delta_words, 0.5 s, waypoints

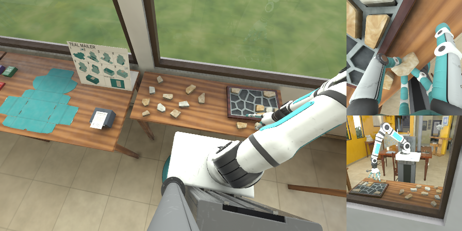R 573 841 281, 0 100 0, -46 0 -89, 34, tips 0 -24 146, 98 -32 141, 14 20 146, -15 21 146, -99 -32 141. Base. Camera 895, 0 92 39, 100 0 0

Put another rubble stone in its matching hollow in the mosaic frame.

R left 28 up 21 away 27 ccw 47 close 15t500517490i495502503m493487493r508486493l505502503 B500500500
